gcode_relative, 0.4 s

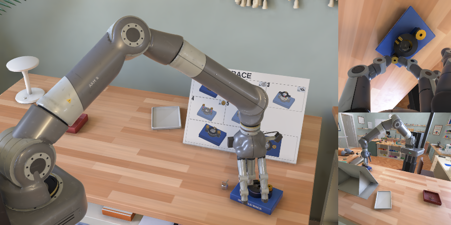R 643 -194 78, 0 0 -100, -67 -75 0, 13, tips 0 -19 175, 30 109 169, 0 17 177, -30 109 169. Base. Camera -292 -787 1013, 60 59 -54, 69 -73 -3

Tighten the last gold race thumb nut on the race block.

G91 G1 X-0.7 Y-0.6 Z-0.2 A-0.1 B-0.1 C-33.4 S0.5
M100 (index) 0.0 -8.8 5.3
M100 (middle) 0.0 -1.5 -0.3
M100 (ring) 0.0 -7.5 4.4
